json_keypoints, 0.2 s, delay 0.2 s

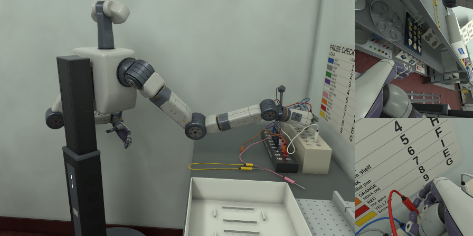R 645 -695 167, 92 2 -39, 4 -100 3, 2, tips 17 34 106, 18 57 108, 7 45 63, -10 44 55, -22 42 51. L 98 27 14, -83 -56 -4, -51 73 46, 96, tips 15 12 123, 21 -106 124, 4 -106 125, -13 -107 122, -28 -104 102. Base. Camera -656 -1246 591, 64 70 -31, 74 -67 1
{"right": {"points": [534.3, -697.6, 214.6, 644.2, -684.1, 167.0, 645.0, -706.3, 167.7], "thumb": [17.3, 34.0, 106.3], "index": [18.4, 57.1, 107.8], "middle": [6.7, 45.3, 62.6], "ring": [-10.0, 43.7, 55.3], "little": [-21.7, 41.7, 50.8]}, "left": {"points": [198.1, 93.4, 18.7, 68.9, 69.2, 40.9, 127.8, -15.6, -12.0], "thumb": [15.0, 12.0, 123.1], "index": [21.1, -105.6, 124.2], "middle": [4.0, -106.2, 125.3], "ring": [-12.6, -106.9, 121.5], "little": [-28.2, -104.4, 102.2]}, "base": [0.0, 0.0, 0.000]}

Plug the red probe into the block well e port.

{"right": {"points": [534.5, -697.5, 205.1, 644.4, -685.3, 157.4, 645.1, -705.2, 158.1], "thumb": [18.4, 42.9, 101.6], "index": [20.1, 47.4, 101.7], "middle": [6.7, 45.0, 62.3], "ring": [-10.3, 43.2, 55.8], "little": [-21.2, 41.6, 51.1]}}
